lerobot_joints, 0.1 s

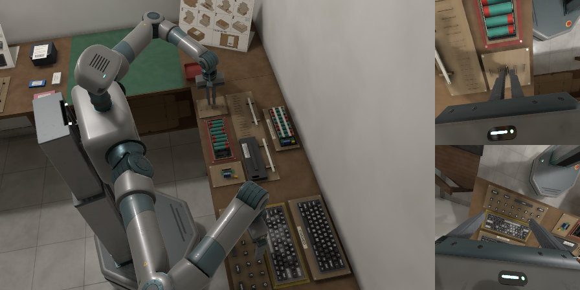R joints 44 100 -28 124 -74 100 -151, 356 -531 1050, 0 0 -100, 0 100 0, 128. L joints 83 51 -94 118 -98 84 -34, 523 256 844, 0 0 -100, -98 20 0, 14. Torso joints 666. Base. Camera 120 -959 2191, 20 57 -80, 93 -37 -4
{"right_j1.pos": 43.8, "right_j2.pos": 100.1, "right_j3.pos": -27.5, "right_j4.pos": 123.8, "right_j5.pos": -74.5, "right_j6.pos": 99.5, "right_j7.pos": -150.8, "right_grip.pos": 100, "left_j1.pos": 82.8, "left_j2.pos": 51.1, "left_j3.pos": -93.5, "left_j4.pos": 117.8, "left_j5.pos": -98.4, "left_j6.pos": 84.0, "left_j7.pos": -34.5, "left_grip.pos": 11, "t1.pos": 666.5, "forward.pos": 0.0, "left.pos": 0.0, "turn_left.pos": 0.0}

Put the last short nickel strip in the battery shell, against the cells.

{"right_j1.pos": 43.8, "right_j2.pos": 100.1, "right_j3.pos": -27.5, "right_j4.pos": 123.8, "right_j5.pos": -74.5, "right_j6.pos": 99.6, "right_j7.pos": -150.8, "right_grip.pos": 100, "left_j1.pos": 82.5, "left_j2.pos": 51.0, "left_j3.pos": -93.7, "left_j4.pos": 117.7, "left_j5.pos": -98.7, "left_j6.pos": 83.8, "left_j7.pos": -34.4, "left_grip.pos": 11, "t1.pos": 666.4, "forward.pos": 0.0, "left.pos": 0.0, "turn_left.pos": 0.0}
